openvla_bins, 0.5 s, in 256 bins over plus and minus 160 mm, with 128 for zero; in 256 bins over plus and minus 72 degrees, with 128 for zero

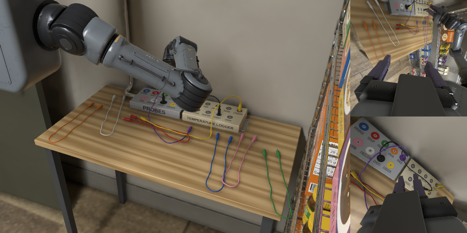R 36 -145 1434, 21 36 91, 84 -54 2, 26. L -490 -303 1341, 69 71 15, 47 -28 -84, 94. Base. Camera 844, 0 -84 -54

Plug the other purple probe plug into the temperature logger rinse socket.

151 162 84 121 107 46 130 128 128 128 128 128 128 255 128 128 128
